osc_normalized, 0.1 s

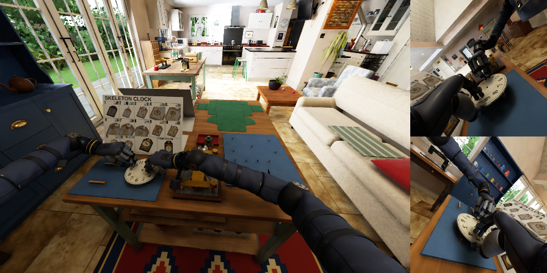R 487 240 59, 12 48 -87, 22 84 50, 17, tips 14 30 125, 23 62 125, 6 62 126, -10 40 66, -21 39 60. L 519 357 58, 4 -49 -87, -8 86 -50, 16, tips 14 -30 125, 24 -61 125, 6 -62 125, -10 -40 66, -22 -39 59. Base. Camera 137 6 512, 80 5 -60, 6 -100 0

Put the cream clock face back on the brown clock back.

[-0.002, 0.002, 0.005, 0.000, 0.000, 0.000, 0.96, 0.000, 0.000, 0.000, 0.000, 0.000, 0.000, 0.000, 0.000, 0.000, 0.000, 0.000, 0.000, 0.000, 0.000, 0.000, -0.001, -0.001, 0.010, 0.000, 0.000, 0.000, 0.96, 0.000, 0.000, 0.000, 0.000, 0.000, 0.000, 0.000, 0.000, 0.000, 0.000, 0.000, 0.000, 0.000, 0.000, 0.000, 0.000, 0.000, 0.000]
